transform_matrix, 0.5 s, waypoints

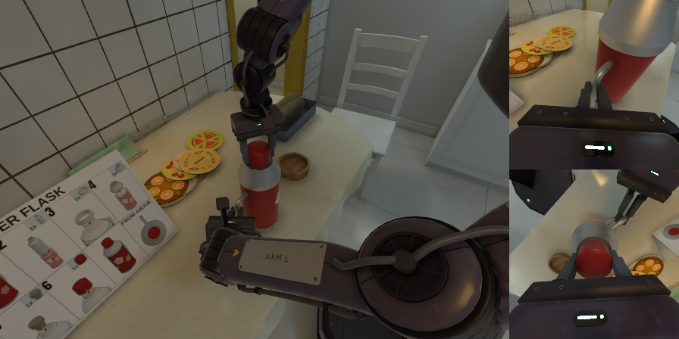R 524 -71 262, 0 0 -100, 85 52 0, 58. L 570 17 127, 13 -87 -47, -99 -14 0, 11. Base. Camera 415 413 689, 17 -70 -70, -98 -20 -4
right matrix: -0.523 0.852 -0.004 0.524 0.852 0.523 0.003 -0.071 0.005 -0.002 -1.000 0.262; gripper: 0.058
left matrix: 0.068 -0.990 0.127 0.570 -0.467 -0.144 -0.872 0.017 0.882 0.000 -0.472 0.127; gripper: 0.011
base: 0.000 0.000 0.000

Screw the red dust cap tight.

right matrix: 0.500 0.866 -0.001 0.524 0.866 -0.500 0.005 -0.071 0.004 -0.003 -1.000 0.262; gripper: 0.049
left matrix: 0.064 -0.989 0.130 0.570 -0.467 -0.144 -0.872 0.017 0.882 -0.005 -0.471 0.127; gripper: 0.000
